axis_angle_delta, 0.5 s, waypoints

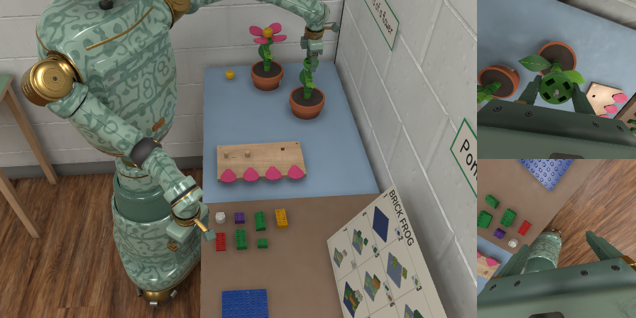R 477 -268 926, -5 0 -100, 0 -100 0, 110. L 395 597 952, 0 0 -100, 62 -78 0, 57. Base. Camera 949 -703 1896, -40 56 -72, 84 55 -3

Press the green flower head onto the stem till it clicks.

right position: 0.0 0.0 0.0
left position: 0.0 0.0 -2.1; rotation: 0.28 -0.96 0.00 1.0; gripper: 4.7
base: 0.0 0.0 0.0
